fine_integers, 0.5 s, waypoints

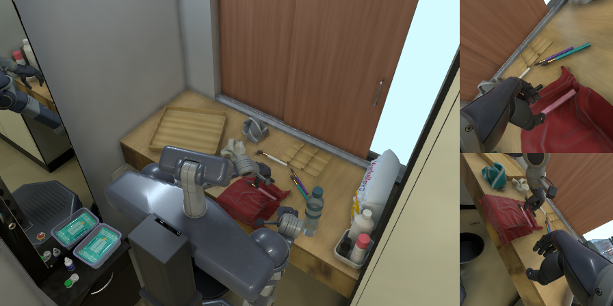R 368 -107 914, 7 5 -100, 85 53 9, 40, tips 15 19 124, 21 74 126, 4 74 125, -12 75 122, -28 77 109. L 549 101 849, 2 7 -100, -99 11 -1, 30, tips 15 -25 124, 21 -69 126, 4 -69 125, -13 -70 122, -28 -71 109. Base. Camera -453 -498 2235, 55 43 -72, 60 -80 -1
36804,-10733,91367,15055,27082,1157,4021,1514,1902,12440,2078,7429,12566,365,7418,12509,-1236,7456,12189,-2758,7710,10923,54895,10116,84914,-20619,22925,590,2960,1458,-2455,12425,2122,-6884,12558,367,-6945,12514,-1299,-6986,12186,-2780,-7143,10898,0,0,0

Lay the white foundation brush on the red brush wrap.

36818,-10747,91386,15055,27079,1153,4024,1529,1912,12461,2076,7477,12519,393,7471,12560,-1251,7453,12200,-2712,7716,10905,67440,14490,87992,-21696,22667,-124,2953,1476,-2475,12423,2120,-6895,12557,369,-6956,12511,-1297,-6997,12183,-2775,-7164,10899,2,1,2
